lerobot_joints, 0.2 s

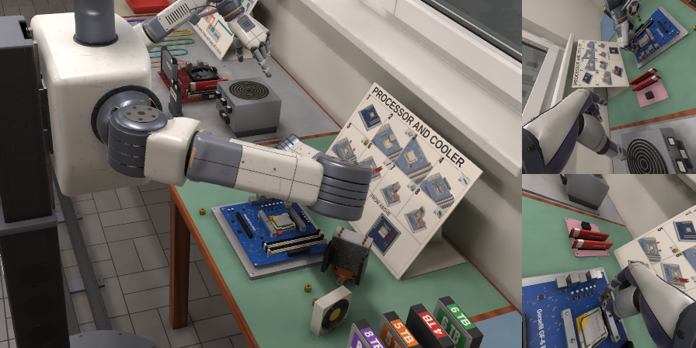R joints 85 34 -114 113 42 -42 59, 484 -31 51, -1 0 -100, 73 69 -1, 2, tips 14 35 124, 16 60 125, 7 44 65, -10 42 57, -22 42 52. L joints 31 51 -4 112 78 -90 -47, 519 319 242, 32 12 -94, -34 94 0, 65, tips 15 7 124, 15 -101 125, 6 -44 74, -10 -40 66, -21 -39 60. Torso joints 665. Camera -167 -1168 1008, 37 74 -56, 92 -39 8
{"right_j1.pos": 85.2, "right_j2.pos": 34.3, "right_j3.pos": -113.6, "right_j4.pos": 112.6, "right_j5.pos": 41.9, "right_j6.pos": -42.4, "right_j7.pos": 58.8, "right_grip.pos": 2, "right_thumb_x.pos": 14.2, "right_thumb_y.pos": 34.9, "right_thumb_z.pos": 124.2, "right_index_x.pos": 16.2, "right_index_y.pos": 59.6, "right_index_z.pos": 125.4, "right_middle_x.pos": 6.8, "right_middle_y.pos": 44.0, "right_middle_z.pos": 64.8, "right_ring_x.pos": -10.1, "right_ring_y.pos": 41.8, "right_ring_z.pos": 57.4, "right_little_x.pos": -21.8, "right_little_y.pos": 41.5, "right_little_z.pos": 52.0, "left_j1.pos": 31.1, "left_j2.pos": 51.0, "left_j3.pos": -3.5, "left_j4.pos": 111.7, "left_j5.pos": 78.4, "left_j6.pos": -90.3, "left_j7.pos": -46.9, "left_grip.pos": 67, "left_thumb_x.pos": 15.2, "left_thumb_y.pos": 7.3, "left_thumb_z.pos": 124.1, "left_index_x.pos": 15.2, "left_index_y.pos": -100.6, "left_index_z.pos": 125.3, "left_middle_x.pos": 6.4, "left_middle_y.pos": -43.9, "left_middle_z.pos": 74.4, "left_ring_x.pos": -10.0, "left_ring_y.pos": -40.0, "left_ring_z.pos": 65.9, "left_little_x.pos": -21.1, "left_little_y.pos": -38.6, "left_little_z.pos": 59.8, "t1.pos": 665.5}

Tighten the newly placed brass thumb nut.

{"right_j1.pos": 78.6, "right_j2.pos": 30.6, "right_j3.pos": -106.8, "right_j4.pos": 115.0, "right_j5.pos": 32.9, "right_j6.pos": -65.5, "right_j7.pos": 83.9, "right_grip.pos": 0, "right_thumb_x.pos": 16.2, "right_thumb_y.pos": 42.6, "right_thumb_z.pos": 122.1, "right_index_x.pos": 16.9, "right_index_y.pos": 53.9, "right_index_z.pos": 123.8, "right_middle_x.pos": 6.7, "right_middle_y.pos": 43.9, "right_middle_z.pos": 65.6, "right_ring_x.pos": -10.1, "right_ring_y.pos": 42.4, "right_ring_z.pos": 57.3, "right_little_x.pos": -21.5, "right_little_y.pos": 41.5, "right_little_z.pos": 51.9, "left_j1.pos": 31.1, "left_j2.pos": 51.0, "left_j3.pos": -3.5, "left_j4.pos": 111.5, "left_j5.pos": 78.4, "left_j6.pos": -90.3, "left_j7.pos": -46.9, "left_grip.pos": 67, "left_thumb_x.pos": 15.2, "left_thumb_y.pos": 7.4, "left_thumb_z.pos": 124.1, "left_index_x.pos": 15.2, "left_index_y.pos": -100.6, "left_index_z.pos": 125.3, "left_middle_x.pos": 6.4, "left_middle_y.pos": -44.1, "left_middle_z.pos": 73.8, "left_ring_x.pos": -10.1, "left_ring_y.pos": -39.9, "left_ring_z.pos": 65.7, "left_little_x.pos": -20.8, "left_little_y.pos": -38.6, "left_little_z.pos": 59.9, "t1.pos": 664.7}
